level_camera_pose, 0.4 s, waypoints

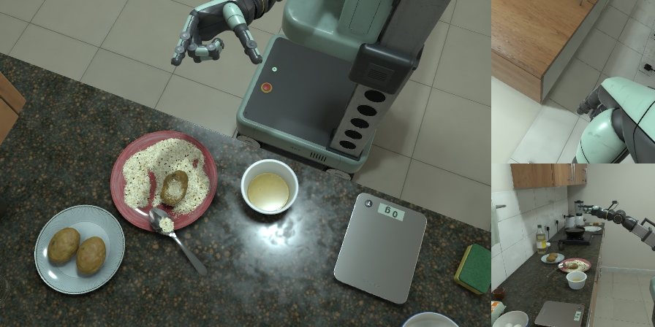R -38 585 387, 8 -15 -99, -100 -5 -7, 71, tips 15 -12 123, 16 105 124, 6 43 79, -10 40 71. Camera 1978, 1 94 35, 100 -1 0
R491646347508485401400495493071t500500500i500500500m500500500r500500500

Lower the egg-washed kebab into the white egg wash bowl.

R490650348508489401400496493066t500505501i500496501m500500495r500500495
